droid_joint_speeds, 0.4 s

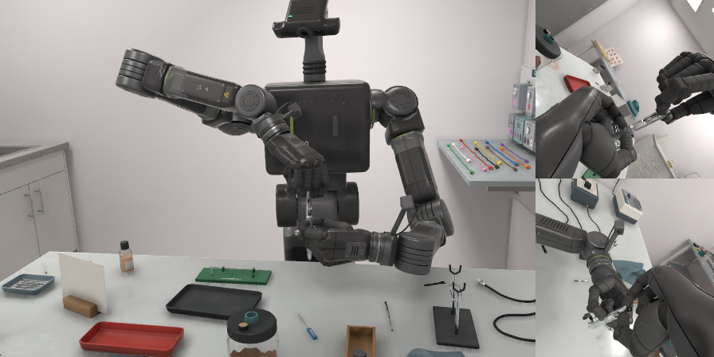R joints 120 37 -115 113 92 -38 28, 442 -39 222, 3 5 -100, 63 77 6, 0, tips 18 35 106, 18 56 108, 7 44 65, -10 40 58, -21 40 52. L joints 33 10 -27 74 118 -72 14, 434 -48 173, -67 -72 18, -73 68 0, 0, tips 18 -35 106, 19 -55 108, 7 -45 63, -10 -43 56, -22 -42 51. Torso joints 369. Base. Camera 1378 -68 502, -97 -5 -24, -4 100 -4

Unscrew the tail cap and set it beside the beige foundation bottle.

[-0.62, 0.01, 0.67, -0.55, 1.08, -0.59, -2.21, 0.99, 0.000, 0.000, 0.000, 0.000, 0.000, 0.000, 0.000, 0.003, -0.004, -0.002, 0.002, -0.002, -0.001, 0.002, -0.002, 0.00, 0.00, 0.00, 0.00, 0.00, 0.00, 0.00, 1.00, 0.000, 0.000, 0.000, 0.000, 0.000, 0.000, 0.000, 0.000, 0.000, 0.000, 0.000, 0.000, 0.000, 0.000, 0.000, 0.001, 0.000, 0.000, 0.000]
